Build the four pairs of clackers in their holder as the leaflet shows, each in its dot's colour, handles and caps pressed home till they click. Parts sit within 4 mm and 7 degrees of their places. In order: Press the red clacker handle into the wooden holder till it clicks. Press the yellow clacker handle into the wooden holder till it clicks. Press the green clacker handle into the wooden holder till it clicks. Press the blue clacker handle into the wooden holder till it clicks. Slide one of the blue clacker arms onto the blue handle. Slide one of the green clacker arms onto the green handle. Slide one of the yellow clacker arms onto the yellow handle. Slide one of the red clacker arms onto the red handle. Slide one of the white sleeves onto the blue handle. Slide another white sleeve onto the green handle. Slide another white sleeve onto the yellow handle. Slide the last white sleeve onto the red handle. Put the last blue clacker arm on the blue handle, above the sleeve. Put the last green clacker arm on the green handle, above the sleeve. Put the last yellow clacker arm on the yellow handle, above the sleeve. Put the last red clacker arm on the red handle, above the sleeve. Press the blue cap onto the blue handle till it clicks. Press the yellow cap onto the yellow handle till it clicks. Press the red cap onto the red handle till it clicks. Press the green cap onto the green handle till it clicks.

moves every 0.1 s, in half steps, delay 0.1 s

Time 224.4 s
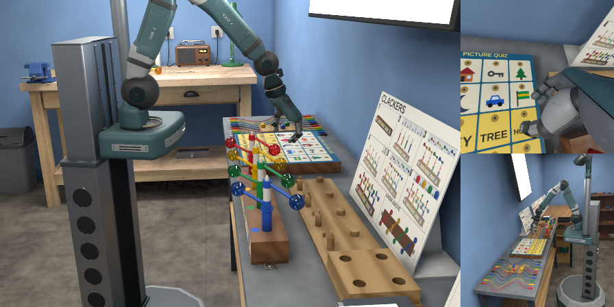C519 R541606604481590539578538450044t515517624i524576625m507577626e461487593

R502508536500492502500
R500504518
hold
hold
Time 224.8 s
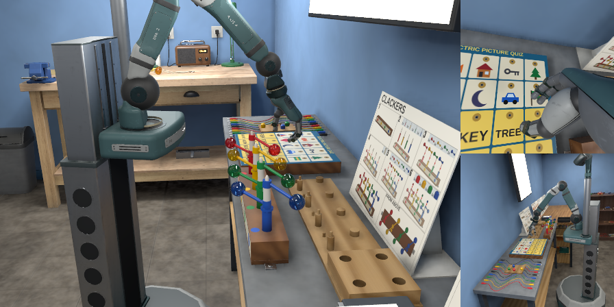C519 R541608610478590538580539454044t515517624i524576625m507577626e464489595

hold
B496500500
B484500500
R498498500 B470500500
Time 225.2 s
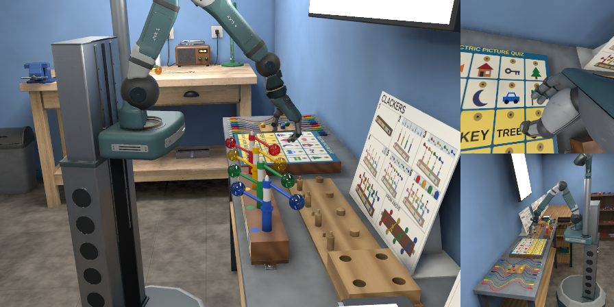C519 R541608610478590538580539454044t515517624i524576625m507577626e464489595

B463500500
B468500500
B482500500
hold
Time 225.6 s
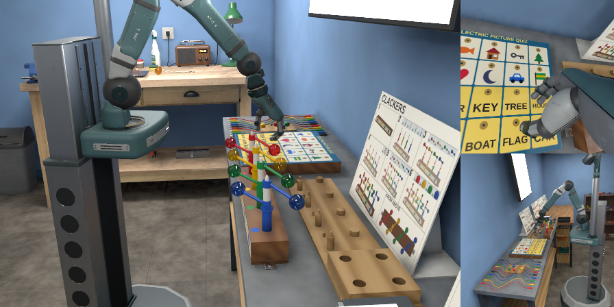C519 R526607613478590538580539454044t515517624i524576625m507577626e451489598

hold
hold
hold
hold
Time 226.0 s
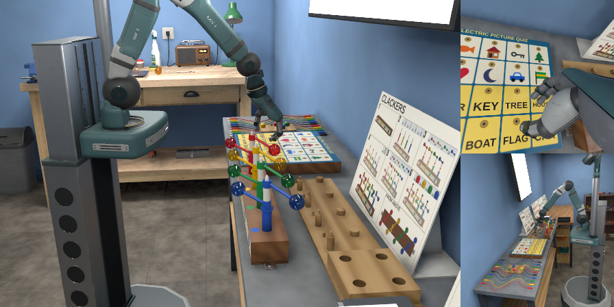C519 R527607613478590538580539454044t515517624i524576625m507577626e449489598

hold
R503502514500494498500
R507502531499488496500
R514504558499478494500
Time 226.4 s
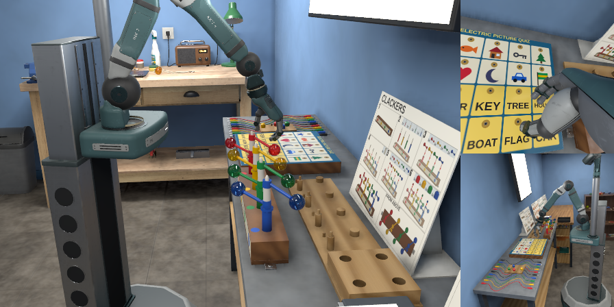C519 R527608615478590537581538456044t515517624i524576625m507577626e450489598

R520504584496466491500
R524502601495458487500
R527498613494456485500
R526494617496456484500
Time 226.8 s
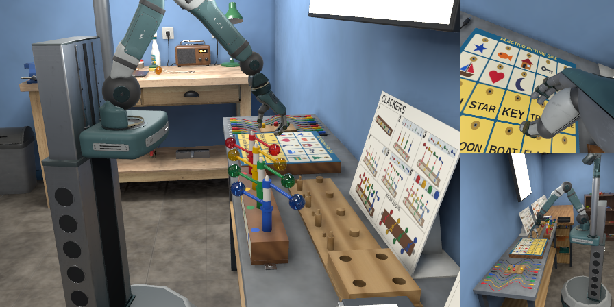C519 R532608632476593528593531478044t515517624i524576625m507577626e453491603

R524494620496454482500
R524494618496456482500
R524496620496460482500
R524500618498462484500
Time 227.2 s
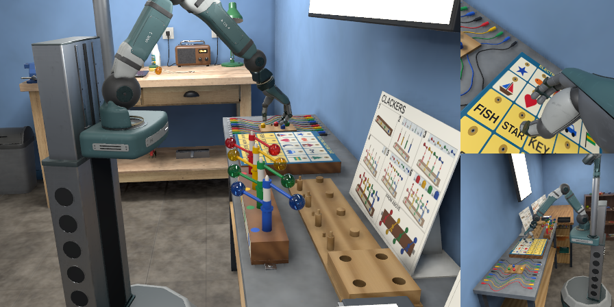C519 R538607656480596517598519508044t515517624i524576625m507577626e458494612

R524504618498464484500
R524508618498468484500
R523512616501470485500
R523518614501474485500
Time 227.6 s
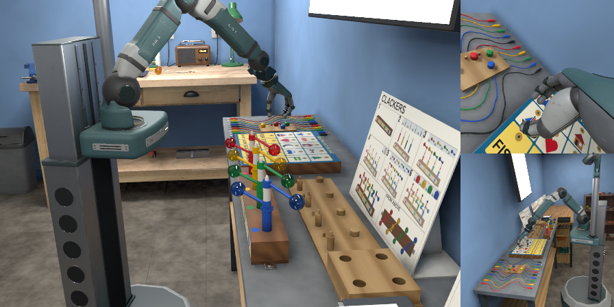C519 R543608680487599511594509533044t515517624i524576625m507577626e463501623

R522524612501476487500
R524532609500480492500
R523538606501484494500
R523542597503486493500
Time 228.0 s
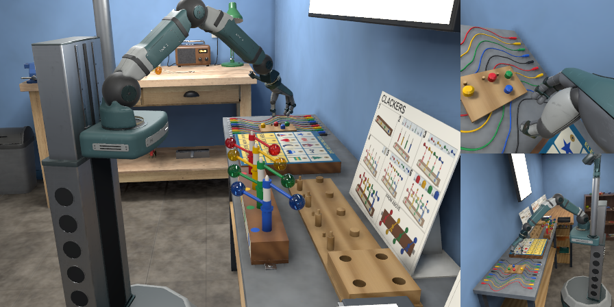C519 R549614703492599508588503548044t515517624i524576625m507577626e469513634

R520542584503490495500
R514534560501494498500
R509522537
R504510518
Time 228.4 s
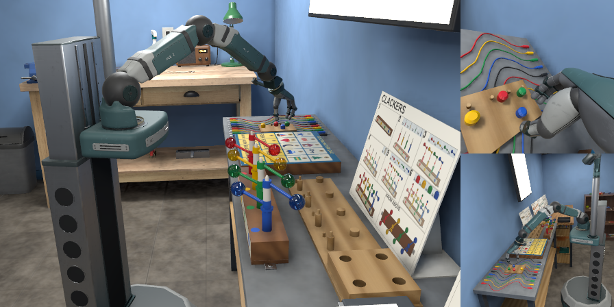C519 R553622718493599508584501554044t515517624i524576625m507577626e474528644

R501502506501500498500
hold
hold
R498508499t500505500i500495500m500494500
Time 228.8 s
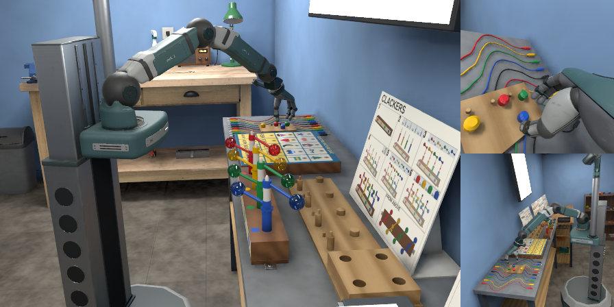C519 R553623720494599509584500554044t515517624i524576625m507577626e475530645

R498516499
R498528499500500500500i500495500m500494500
R498534499t500504500i500495500m500494500
R500530498t500504500i500495500m500494500
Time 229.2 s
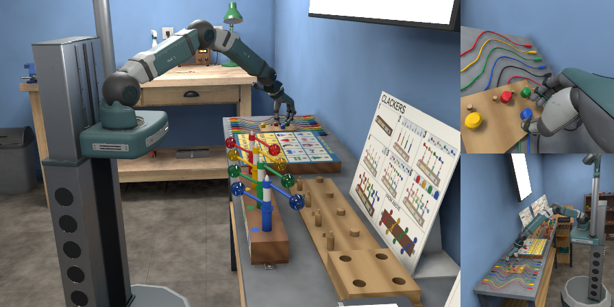C519 R553627720494599509584500554034t515522624i524570625m507570626e475531646

R500520500t500504500i500495500m500494500
R500510500t500504500i500495500m500494500
R500504500t500505500i500495500m500494500
Rt500505500i500495500m500494500
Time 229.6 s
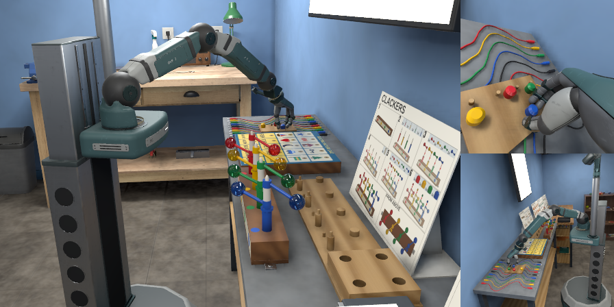C519 R553631720494599509584500554022t515526624i524564626m507563626e476534646

Rt500505500i500494500m500494500
Rt500505500i500494500m500494500
Rt499500500i500494500m500499499
Rt500505498i500498499m499496498
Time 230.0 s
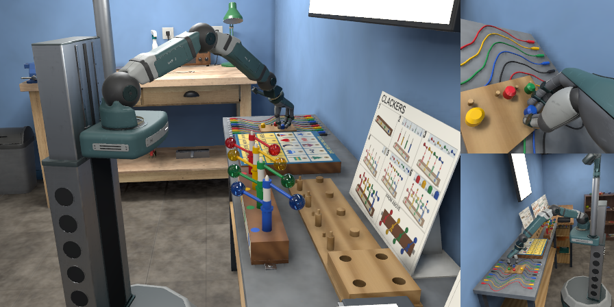C519 R553631720495599509584500554015t515529625i524559626m507558627e476534646

R498500499t501513496i499496498m499494497
R500488498t502520494i498494497m499491496
R500476498t502520494i498492497m499491496
R498470490i498491497m499490496
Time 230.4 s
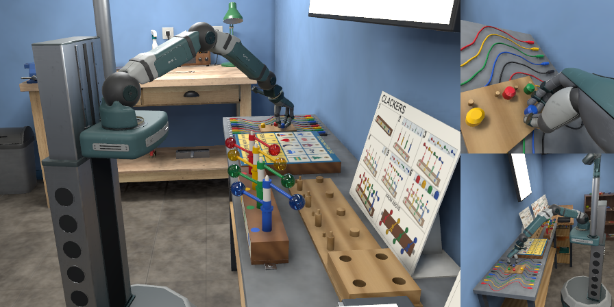C519 R553629719494599509584500554012t516531624i524558626m506558626e476533646

R496466476500502500500
R494460450500504498500
R490456424500506498500
R488456406500508498500
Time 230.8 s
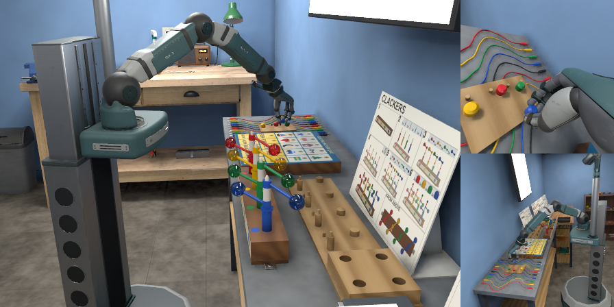C519 R552622712496600509585499553011t516531624i524558626m506557626e474525643

R489458400498510499500
R490462396498510499500
R489464394498510499500
R487466394498512499500
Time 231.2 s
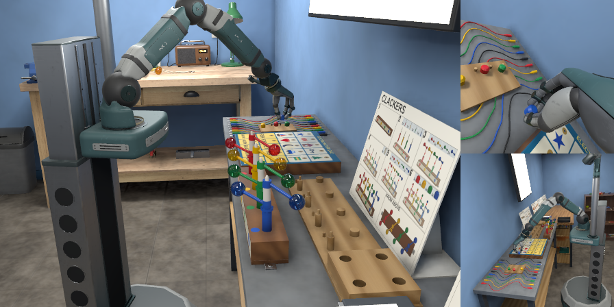C519 R549613691498600509588498547011t516531624i524558626m506557626e469510631

R489466392498512499500
R489470392496512501500
R489470392496514501500
R490472389498516500500
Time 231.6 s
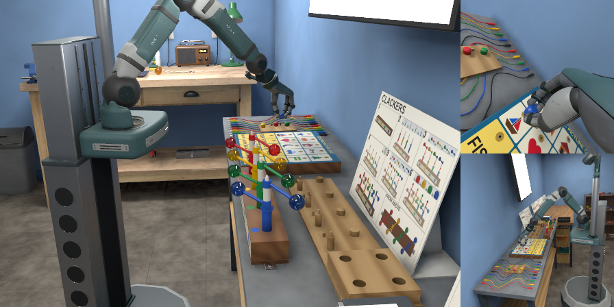C519 R546606669500600508592497538011t516531624i524558626m506557626e462499620

R490472387498516499500
R490472387498516499500
R490474387498518500500
R490476387498520500500
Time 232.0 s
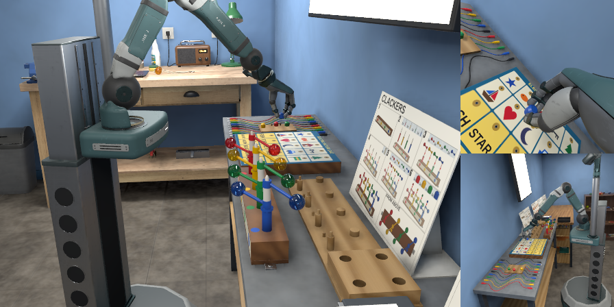C519 R543600646502600507596496527011t516531624i524558626m506557626e454492610

R490476387498520500500t500518494i498490496
R487478386496520501500
R487478384496522501500
R489480383498524500500
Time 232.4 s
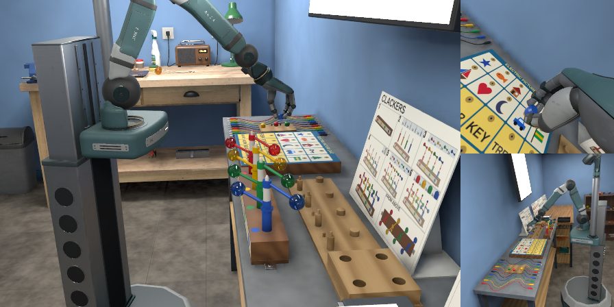C519 R540596623503600505599496512011t515531624i524558625m506557626e446487601

R489480385498524500500
R487482384498524500500
R486482382498526500500
R486482382498526500500
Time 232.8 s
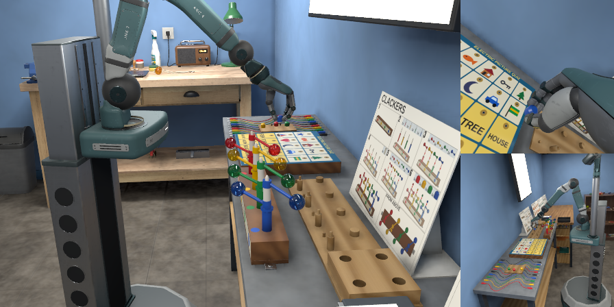C519 R538591600504600504600496495011t514531624i524558625m506557626e439485596

R486484382498526500500
R486486382498526500500
R484486380499528502500
R484488380500528502500
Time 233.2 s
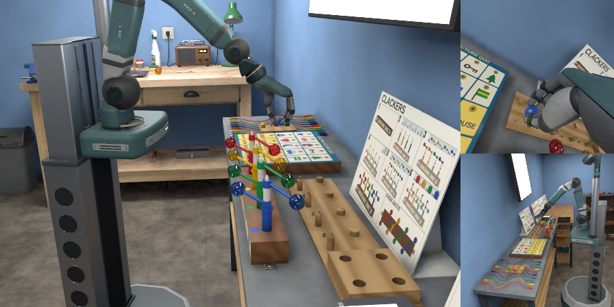C519 R535588577504600504597497476011t514531624i524558625m506557626e435484592

R484488380500528500500
R482490381500528500500
R482490379500528500500
R482492379500526500500
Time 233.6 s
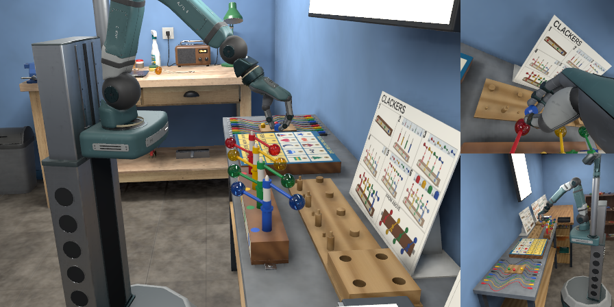C519 R531586554505600504590497456011t514531624i524557625m506557626e434484589

R480494379500526500500
R480494379500526500500
R478496380500526500500
R478498382502526500500
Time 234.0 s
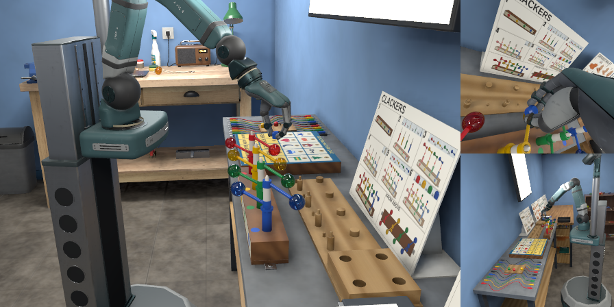C519 R528585530505600504580498440011t514531624i524557625m506557626e436485583

R478498382502526500500
R476500382502524500500
R476502380501524498500
R476502382501524498500t503518494m500490495
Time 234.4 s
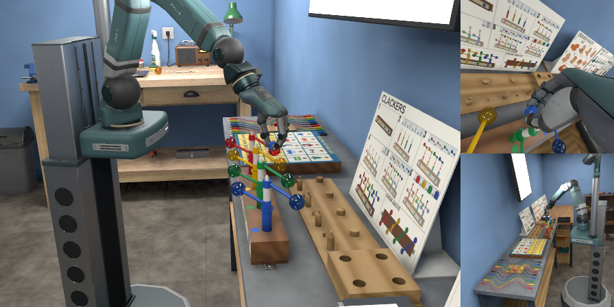C519 R524584507506600505568499426011t514531624i524557625m506557626e440488575

R475504385501522498500
R476504391501520498500
R479504402501518498500
R483504428501514498500
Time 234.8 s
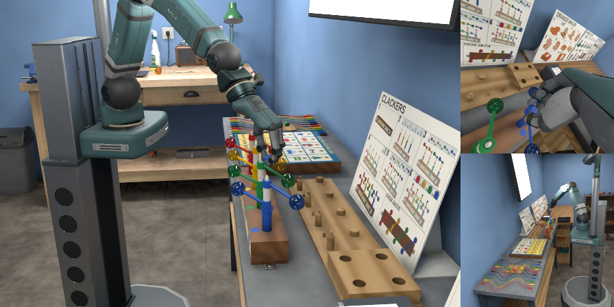C519 R519585485508600506555500417011t516531624i524558625m506557626e444493564

R487504456500508500500
R493500477
hold
hold
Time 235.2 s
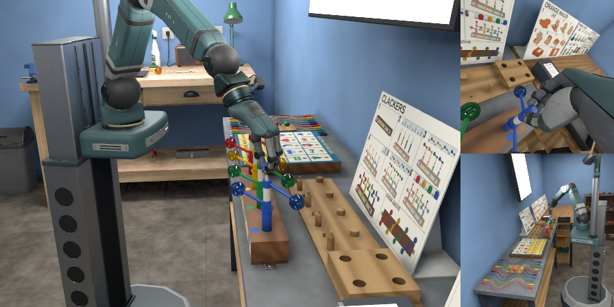C519 R518586476509599506551500414011t516531624i524558625m506557626e446496559

hold
Rt501521493i498489496m500489495
R501504498496496501500t502525491i497487495m500487493
R503508497493492504500
R503510497493490504500t502526490
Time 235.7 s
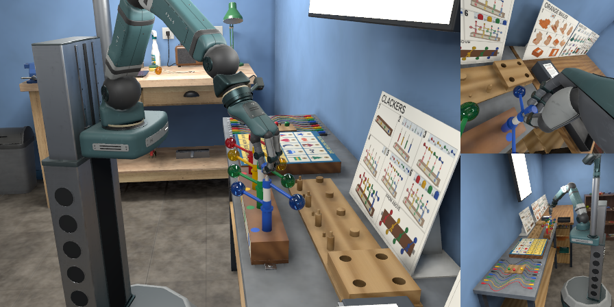C519 R518586476508600505552499414011t515531624i524557625m507557626e446496559

R501512498m498488493
R500512500
R500512500
R500512500
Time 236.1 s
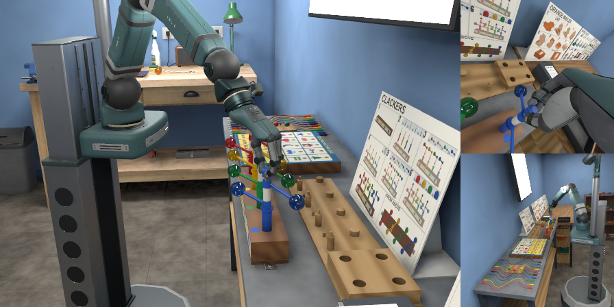C519 R518588475507600502556498417011t515531624i523558625m507557626e446497558

R500512500
R500514500
R500512500
R500516498
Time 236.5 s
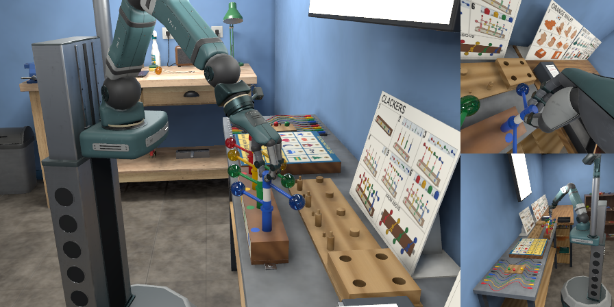C519 R518590476507600502556497417011t515531624i523558625m507557625e447497557

R500518498
hold
R500516498
R500502498
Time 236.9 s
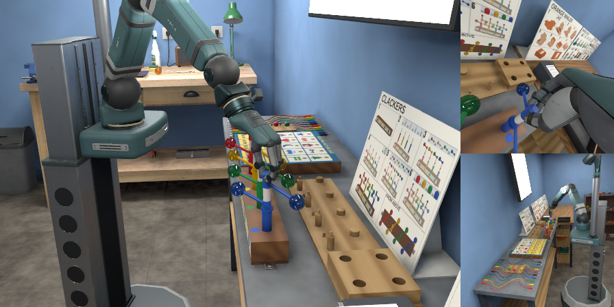C519 R518591476507600501556497417011t515531624i523557625m507557625e447497557

hold
hold
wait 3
R500500498t502515495i499493497m499493497
R500496498t500501500i500499500m500499500
